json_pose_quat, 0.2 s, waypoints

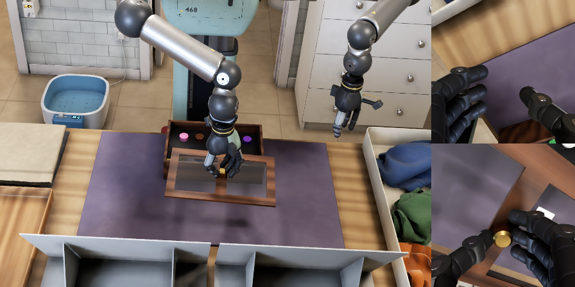R 567 49 143, -2 5 -100, -51 86 6, 17, tips 0 -19 145, 23 15 147, 0 16 147, -23 15 147. L 406 404 183, -1 0 -100, 86 -50 0, 35, tips 0 28 145, 23 -25 146, 0 -26 147, -23 -25 147. Base. Camera 1822 -46 1314, -76 4 -65, 1 100 6
{"right": {"position": [0.567, 0.049, 0.143], "rotation": [0.005, 0.266, -0.964, -0.027], "gripper": 0.017, "thumb": [0.000, -0.019, 0.145], "index": [0.023, 0.015, 0.147], "middle": [0.000, 0.016, 0.147], "ring": [-0.023, 0.015, 0.147]}, "left": {"position": [0.406, 0.404, 0.183], "rotation": [0.001, -0.867, -0.498, 0.003], "gripper": 0.035, "thumb": [0.000, 0.028, 0.145], "index": [0.023, -0.025, 0.146], "middle": [0.000, -0.026, 0.147], "ring": [-0.023, -0.025, 0.147]}, "base": [0.000, 0.000, 0.000]}

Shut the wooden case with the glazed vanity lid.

{"right": {"position": [0.525, 0.046, 0.154], "rotation": [0.005, 0.270, -0.962, -0.033], "gripper": 0.002, "thumb": [0.000, -0.011, 0.142], "middle": [0.000, 0.003, 0.142]}, "left": {"index": [0.023, -0.025, 0.147], "ring": [-0.023, -0.026, 0.147]}, "base": [0.000, 0.000, -0.001]}
